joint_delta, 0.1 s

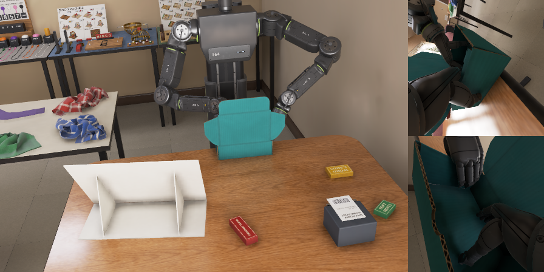R joints 19 24 -52 104 15 -61 23, 448 -19 763, 3 1 -100, 84 55 3, 81, tips 13 -10 102, 17 89 104, 3 89 105, -11 90 102, -23 87 86. L joints 67 50 -112 107 22 -19 4, 462 121 777, 50 4 -86, -6 100 1, 6, tips 13 -38 102, 17 -56 104, 3 -57 103, -11 -58 101, -23 -61 92. Torso joints 733. Base. Camera 1999 -221 1666, -88 3 -47, 8 99 -8

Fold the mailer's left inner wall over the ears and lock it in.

R503496496481511500493491t500503501i500500500m501497502r500500500l500501499 L501495500500503500501494t505469481i500512496m500506499r501506498l500502500 B500500500
